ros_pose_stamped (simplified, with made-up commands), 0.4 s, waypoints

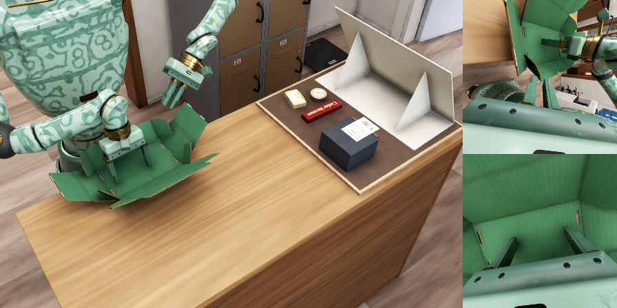R 462 -16 17, 27 1 -96, 5 -100 0, 92. L 358 168 106, 21 -73 -65, -28 -68 68, 13. Base. Camera 1378 -309 1052, -57 39 -72, 57 82 0
right_pose: {position: {x: 0.4616, y: -0.0155, z: 0.0169}, orientation: {x: -0.990, y: -0.024, z: -0.137, w: 0.004}}
right_gripper: {position: 0.0924}
left_pose: {position: {x: 0.3578, y: 0.1685, z: 0.1057}, orientation: {x: 0.903, y: -0.090, z: 0.152, w: 0.391}}
left_gripper: {position: 0.0132}
base: {forward: 0.0000, left: 0.0000, turn_left: 0.000}

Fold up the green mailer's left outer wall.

right_pose: {position: {x: 0.4604, y: -0.0159, z: 0.0065}, orientation: {x: -0.991, y: -0.024, z: -0.131, w: 0.011}}
right_gripper: {position: 0.0927}
left_pose: {position: {x: 0.3977, y: 0.1593, z: 0.1224}, orientation: {x: 0.875, y: -0.340, z: 0.139, w: 0.316}}
left_gripper: {position: 0.0423}
base: {forward: -0.0002, left: 0.0000, turn_left: 0.000}
